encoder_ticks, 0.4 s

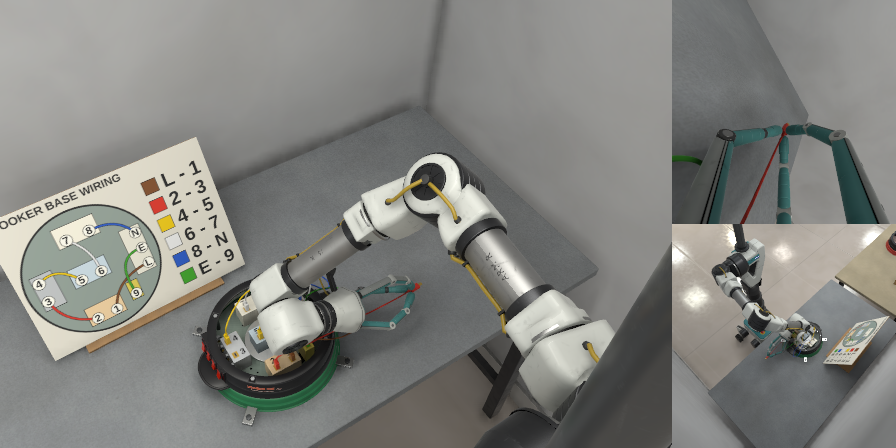R joints 96 12 -132 88 -104 115 44, 475 -281 86, 3 -93 -36, -86 -21 46, 7, tips 0 -10 200, 9 5 199, -9 5 199. Torso joints 366. Base. Camera -43 218 1127, 54 -34 -77, -52 -85 1
3138,2185,541,3048,866,3359,2544,7,0,-10,200,9,5,199,-9,5,199,366,0,0,2048

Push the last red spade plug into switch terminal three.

3145,2175,527,3044,877,3358,2542,6,0,-10,199,9,5,199,-9,6,199,366,0,0,2048
